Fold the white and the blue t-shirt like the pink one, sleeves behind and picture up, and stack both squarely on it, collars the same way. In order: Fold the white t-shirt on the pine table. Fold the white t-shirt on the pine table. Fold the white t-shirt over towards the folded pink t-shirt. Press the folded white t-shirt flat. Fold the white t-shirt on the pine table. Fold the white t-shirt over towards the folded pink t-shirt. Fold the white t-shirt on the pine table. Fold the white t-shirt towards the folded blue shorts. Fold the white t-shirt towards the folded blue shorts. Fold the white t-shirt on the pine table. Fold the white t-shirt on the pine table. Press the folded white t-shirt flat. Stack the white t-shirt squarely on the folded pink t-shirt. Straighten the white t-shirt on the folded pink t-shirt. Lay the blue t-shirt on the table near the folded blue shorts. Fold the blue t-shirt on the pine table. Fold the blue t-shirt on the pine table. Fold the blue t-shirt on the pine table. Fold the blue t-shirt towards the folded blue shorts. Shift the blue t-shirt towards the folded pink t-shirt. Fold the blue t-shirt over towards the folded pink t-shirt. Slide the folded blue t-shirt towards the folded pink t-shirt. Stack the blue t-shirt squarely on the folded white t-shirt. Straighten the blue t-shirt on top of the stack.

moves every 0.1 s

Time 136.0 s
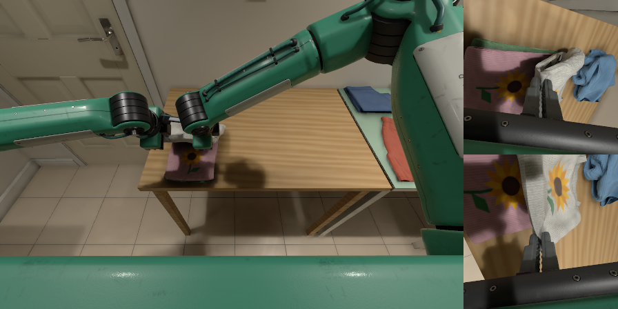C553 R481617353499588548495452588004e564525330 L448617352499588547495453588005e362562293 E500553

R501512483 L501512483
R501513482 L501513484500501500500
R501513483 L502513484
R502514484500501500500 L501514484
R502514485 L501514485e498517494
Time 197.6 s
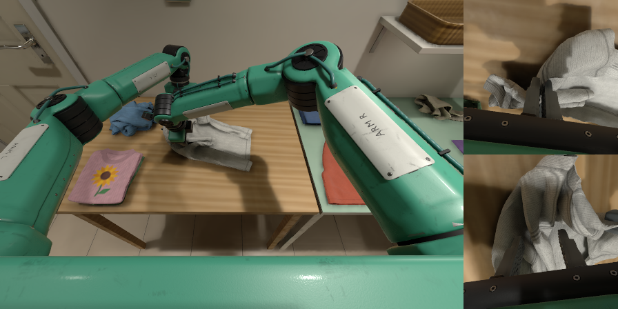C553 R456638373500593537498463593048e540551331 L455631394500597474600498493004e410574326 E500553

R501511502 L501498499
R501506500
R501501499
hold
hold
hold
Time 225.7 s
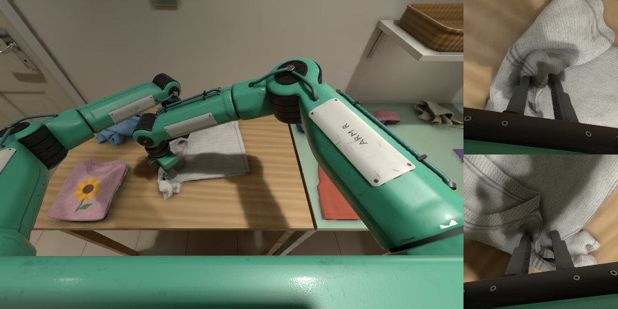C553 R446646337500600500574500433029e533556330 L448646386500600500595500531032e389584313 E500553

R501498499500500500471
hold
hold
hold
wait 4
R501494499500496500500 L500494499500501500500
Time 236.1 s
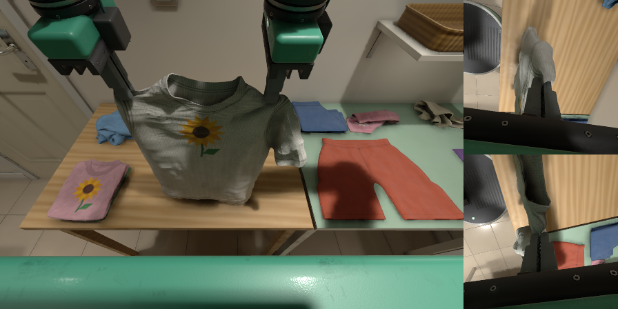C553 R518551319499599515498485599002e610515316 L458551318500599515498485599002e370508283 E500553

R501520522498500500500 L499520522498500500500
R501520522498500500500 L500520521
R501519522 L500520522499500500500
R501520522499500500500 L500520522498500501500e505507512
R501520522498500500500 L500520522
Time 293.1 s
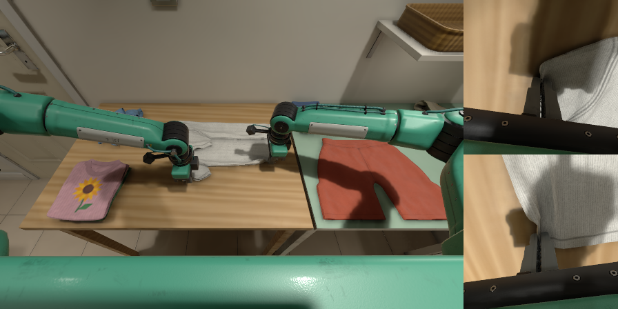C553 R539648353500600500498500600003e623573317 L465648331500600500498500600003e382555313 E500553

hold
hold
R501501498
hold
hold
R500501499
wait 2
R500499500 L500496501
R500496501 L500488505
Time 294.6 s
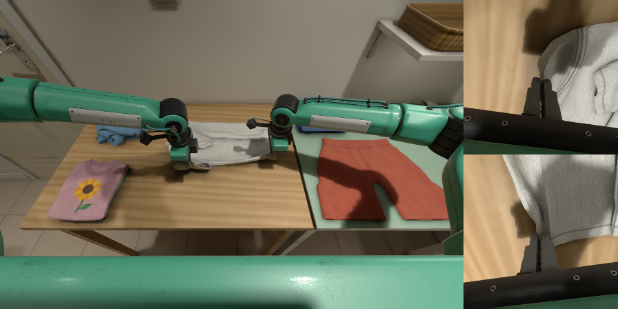C553 R539642355500600500499500600003e623570317 L465634340500600499498501600003e382549313 E500553

R500490508497499500500 L501479526498500501500
R500491507496499500500 L501481528497500500500
R500492507496500500500 L501484528496500500500
R500493507496501500500 L501486529496500500500
R501495508495500500500 L501489530496500500500e517497510
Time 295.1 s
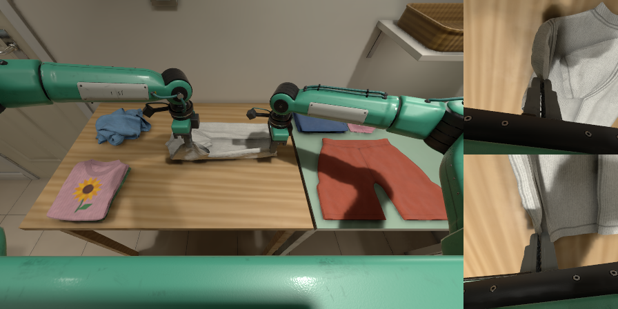C553 R539638359500600493499507600003e620569319 L466625354500600493499507600003e386546316 E500553

R501496509495500500500 L501492531495499500500
R500498509495500500500 L501496531495500500500
R500499508495500500500 L501501531495500500500
R501501508495500500500 L501507530495500500500
R501503508494500500500 L501511529495500500500
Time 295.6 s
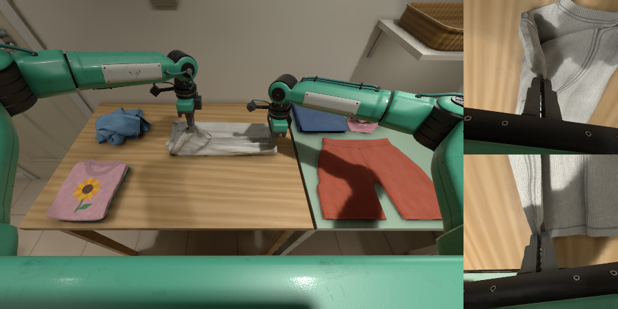C553 R539637364500599483499517599003e616569321 L466624371500598483498517598003e397548322 E500553

R500504507494500500500 L501513529495500500500
R500504507494500500500 L501515528495500501500
R500504507495500500500 L501516526495500501500
R501506507495500500500e486502507 L501517526495500500500
R501506506495500500500 L500518525495500500500
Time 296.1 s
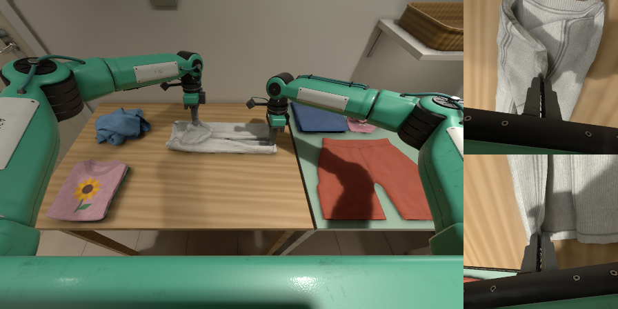C553 R539640368501596473499527596003e610571324 L466633386500596472498528596003e412557328 E500553

R500507506496500500500 L500520524496500500500
R500509505496500500500 L500521521497500500500
R500508504497500500500 L501518516497500501500
R500506503498500500500 L500514510498500501500
R500503501 L500507504
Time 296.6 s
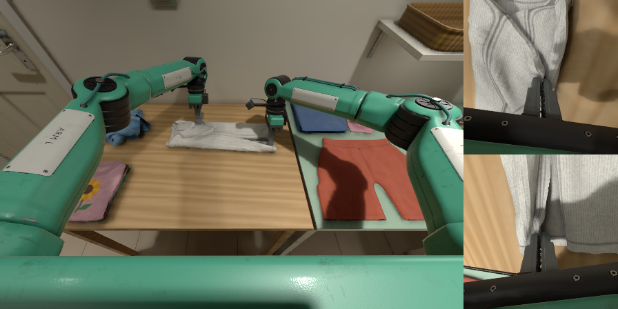C553 R539644371500594466499534594003e605573325 L467643397500594465498535594003e432568331 E500553

R500500499499500499500
hold
R499499499500500500500
hold
hold
hold
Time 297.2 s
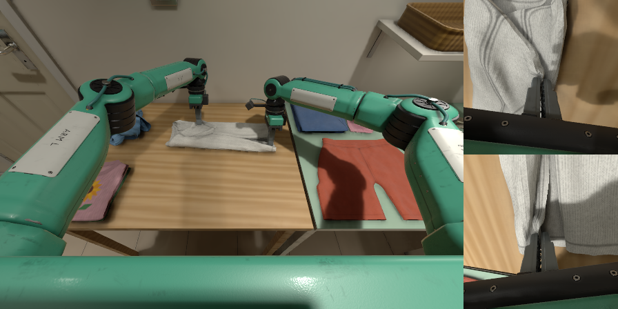C553 R539645371501594466499534594003e605574326 L467644397500594466498534594003e433569331 E500553

R500499499
L499499497
hold
hold
L500498498
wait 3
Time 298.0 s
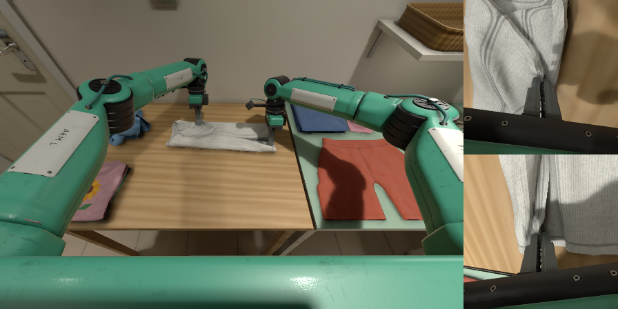C553 R539645372501594466499534594003e605574326 L467644397500594466498534594003e433568331 E500553

L499495496501500500500
L499490493503500500500
L498484489506500499500
L498481485507500499500
L499481483508500499500
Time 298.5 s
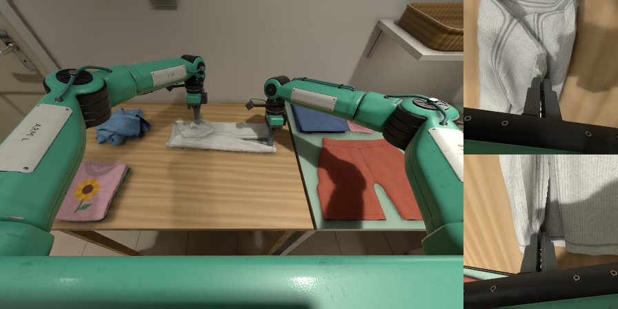C553 R539645371501594466499534594003e605574326 L466638393500596473498527596003e420561330 E500553

L500483481507500499500
L499486480507500500500
L499488478507500500500
L499491476507500500500
L499493477505500499500
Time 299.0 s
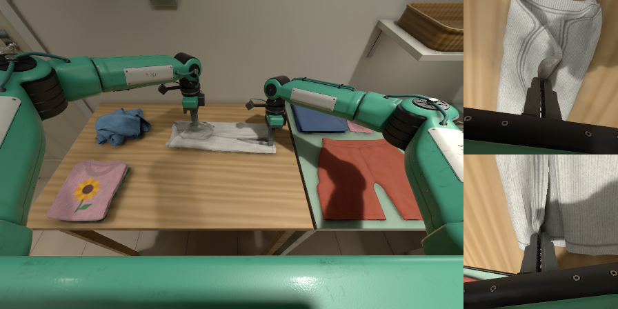C553 R539645372501594466499534594003e605574326 L466631383500599487498513599003e403552325 E500553

L500500488500500499500
L500508501495500500500
L501514510491500501500
L501516514490500500500
L501517514490500500500
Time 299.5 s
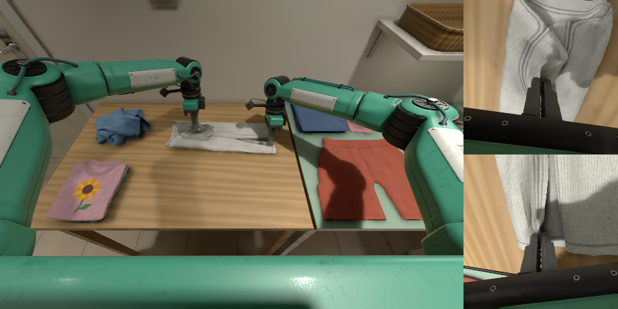C553 R539645372501594466499534594003e605574326 L466636384501597478498522597003e408557327 E500553

L500517512490500500500
L501514509492500500500
L501510506495500500500
L500505502
hold
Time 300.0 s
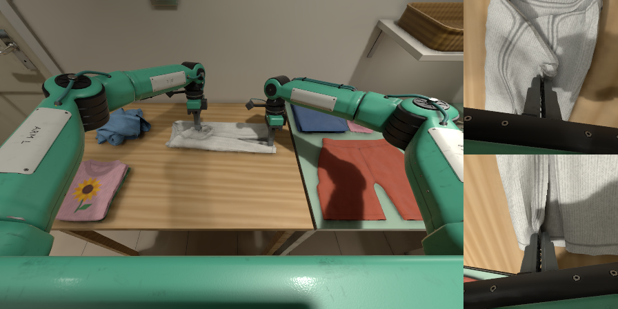C553 R539645371501594466499534594003e605574326 L467643389501594466498534594003e420565330 E500553

hold
hold
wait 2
L500499499
L500499500
hold
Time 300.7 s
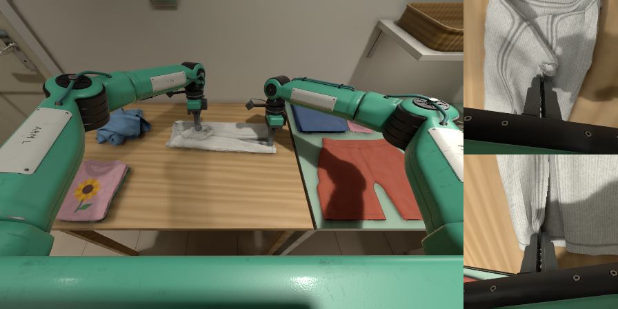C553 R539645372501594466499534594003e605574326 L467643389501594466498534594003e420565330 E500553

hold
hold
R500499500 L500500504
R500499502500500500511 L500500509500500500511
R500499502 L500500508
R500498501500500500508 L500499504500501500516
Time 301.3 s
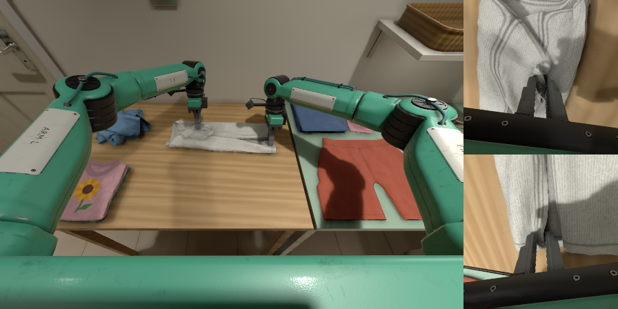C553 R539645372501594465499535594014e604574326 L467643392501594466498534594014e424566330 E500553

R500496500 L499497502
R500494501 L500494501500500500500
R500490502 L500490503
R500485504 L500484504
R500477504 L500475504
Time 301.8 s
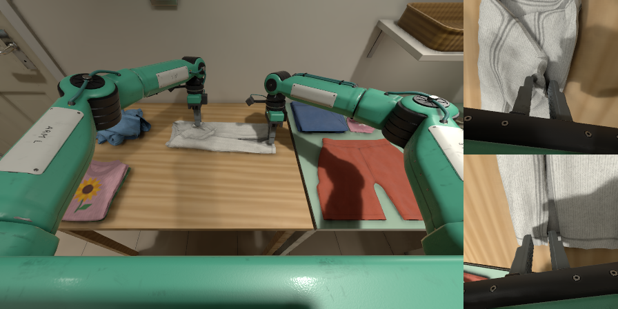C553 R539641374501594465499535594022e604572326 L467640394501594465499535594022e426565331 E500553

R499472503 L499470503
R499480501 L499479501
R500492500
R500499500 L500499499
hold
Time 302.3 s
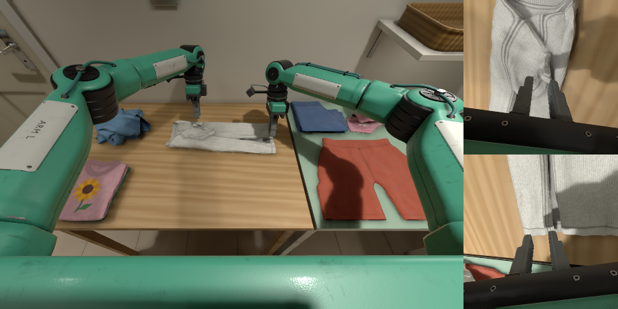C553 R539633375501594465499535594022e604569327 L467632395501594466499534594022e426561331 E500553

hold
hold
L499499498
L499499498
hold
hold
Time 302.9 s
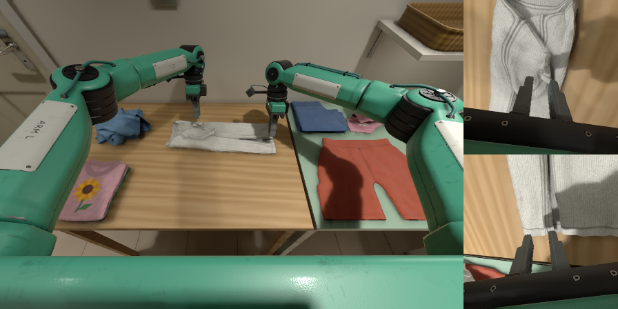C553 R539633375501594465499535594022e604569327 L466632395501594466499534594022e426561331 E500553

R500499498501503499500 L501498496501503499500
R499498497502507497505e499497501 L504497494502507498508
R498498496503511496500 L507496492503511496500
R497497495504514495509 L509496490503514495512
R497498495504516495500 L509496489503516495500
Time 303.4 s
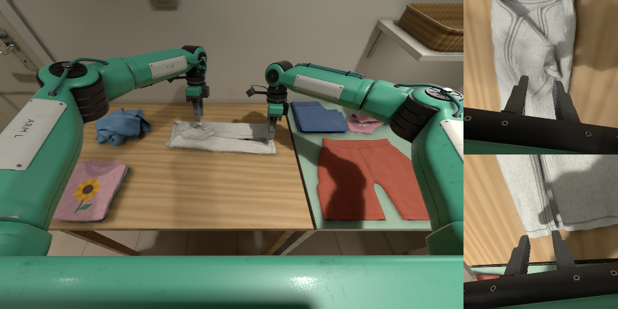C553 R538633374501595470518529594031e606568326 L470631392501595470517530594035e422559330 E500553

R497498495504516495504 L510497489504516495506
R497499495503516495500 L509497489504516495500
R497499495503516496503e503495499 L509497489504516495505
R497499495504517496500e503497499 L509498489504516496500
R498498495504516496504e503497499 L509499489504516496505
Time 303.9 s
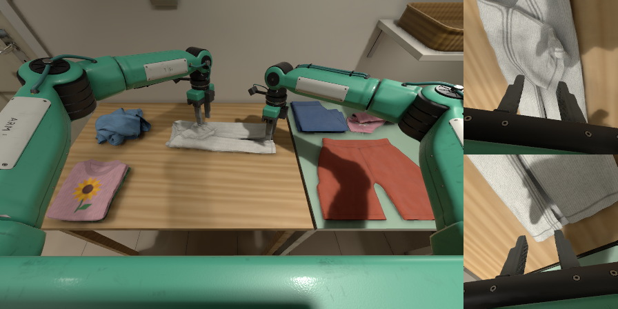C553 R537633372501597477547520586042e608566325 L475630387500597477547520586051e416557329 E500553

R497498495504516496500 L509499489503517496500e498497500
R497499495503516496504 L509499489503517497505
R497499495503516497500 L508498489504516497500
R497500495504516497503 L509499489504516497506
R497499495504516497500 L508499489503516497500
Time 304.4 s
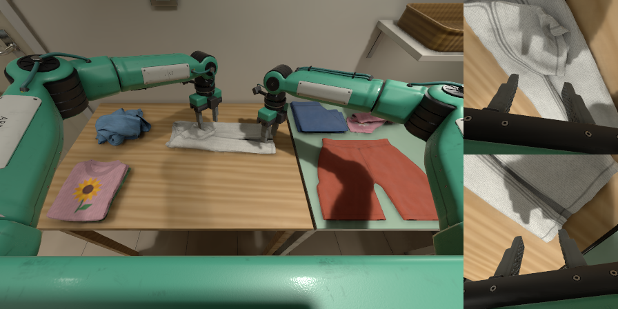C553 R536633370501599484572511569049e611565324 L480630382500599484572512569062e413555328 E500553

R497499495504517498504 L509500488503517498505
R496500495503517498500 L508500488503517498500
R496500495503516498504 L508500488504517498506
R497501495504516498500 L507501489504516498500
R497501495504516498504 L507502489503516499505
